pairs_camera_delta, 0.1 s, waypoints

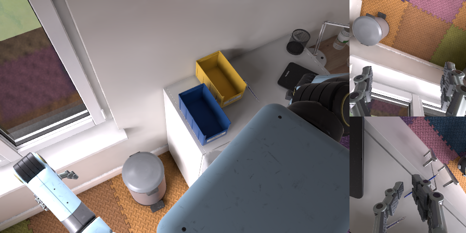R 491 -38 1294, 7 31 95, -29 92 -28, 16. L -380 248 1010, 2 48 88, -68 65 -34, 104. Camera 1171, -2 -48 -88

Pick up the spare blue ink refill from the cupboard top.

R: position x=+6 y=+14 z=-4 rotation rx=+4.8 ry=+3.4 rz=+21.3 | L: position x=+0 y=+0 z=+0
